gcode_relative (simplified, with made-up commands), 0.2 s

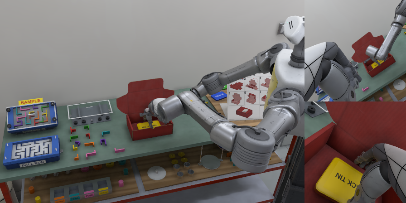R 745 -154 41, 0 0 -100, 53 -85 0, 102, tips 9 -8 134, 25 110 135, 6 110 135, -12 111 131. L 558 261 434, 13 -23 -97, -48 84 -26, 0, tips 22 -47 87, 19 -52 134, 7 -47 80, -11 -43 71. Base. Camera 294 1310 1274, 23 -79 -57, -96 -29 1

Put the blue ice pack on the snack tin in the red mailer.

T1 G91 G1 X-2.6 Y3.3 Z44.0 A0.2 B-0.1 C0.2 S102.1
T2 G91 G1 X-0.1 Y-0.5 Z0.2
